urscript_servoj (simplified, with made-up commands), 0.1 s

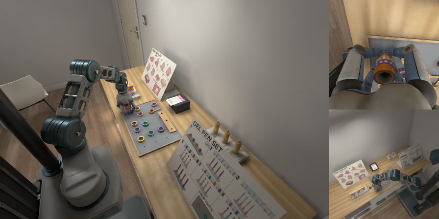R joints -95 45 50 81 0 48 91, 345 520 30, 0 0 -100, 75 -66 0, 37, tips 0 -27 157, 29 0 157, 0 28 157, -27 0 157. Torso joints 581. Base. Camera 218 -404 757, 31 71 -64, 89 -44 -5
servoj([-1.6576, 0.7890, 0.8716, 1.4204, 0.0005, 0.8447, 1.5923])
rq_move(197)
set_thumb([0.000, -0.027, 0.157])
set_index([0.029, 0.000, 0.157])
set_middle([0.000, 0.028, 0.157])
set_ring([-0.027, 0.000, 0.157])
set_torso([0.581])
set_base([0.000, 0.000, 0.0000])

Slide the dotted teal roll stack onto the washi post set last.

servoj([-1.6539, 0.7842, 0.8132, 1.4258, 0.0005, 0.8976, 1.5935])
rq_move(221)
set_thumb([0.000, -0.021, 0.155])
set_index([0.017, 0.000, 0.153])
set_middle([0.000, 0.019, 0.154])
set_ring([-0.016, 0.000, 0.153])
set_base([0.000, 0.000, -0.0001])
